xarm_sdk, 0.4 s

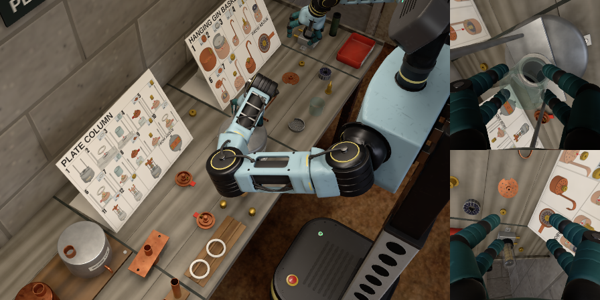R 469 -352 244, 32 -9 -94, 90 34 27, 58, tips 19 -37 131, 19 37 131, -19 37 131, -19 -37 131. L 468 5 164, 32 -14 -93, -85 38 -36, 39, tips 19 28 130, 19 -27 130, -19 -28 131, -19 29 131. Base. Camera -19 843 1358, 32 -48 -82, -83 -56 0
right.set_servo_cartesian([469.1, -351.7, 243.9, 164.1, 11.0, 107.6])
right.set_gripper_position(438)
right.move_thumb(18.6, -37.2, 130.8)
right.move_index(18.6, 36.6, 130.9)
right.move_middle(-18.6, 36.8, 130.8)
right.move_ring(-18.6, -36.6, 130.9)
left.set_servo_cartesian([467.8, 4.9, 164.3, -159.2, 0.0, -114.0])
left.set_gripper_position(297)
left.move_thumb(19.0, 28.0, 130.0)
left.move_index(18.6, -27.2, 130.3)
left.move_middle(-18.6, -27.8, 130.7)
left.move_ring(-18.6, 28.9, 130.8)
base.move(0.0, 0.0, 0.0)

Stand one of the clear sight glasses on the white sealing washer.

right.set_servo_cartesian([469.1, -351.5, 243.8, 164.1, 11.1, 107.7])
right.set_gripper_position(442)
right.move_thumb(18.6, -37.4, 130.8)
right.move_index(18.6, 37.2, 130.9)
right.move_middle(-18.6, 37.1, 130.8)
right.move_ring(-18.6, -37.2, 130.9)
left.set_servo_cartesian([468.5, 6.5, 164.3, -159.2, 0.0, -114.0])
left.set_gripper_position(187)
left.move_thumb(18.8, 22.4, 128.8)
left.move_index(18.6, -18.1, 128.3)
left.move_middle(-18.6, -17.3, 128.2)
left.move_ring(-18.6, 17.7, 128.2)
base.move(0.1, 0.0, 0.0)
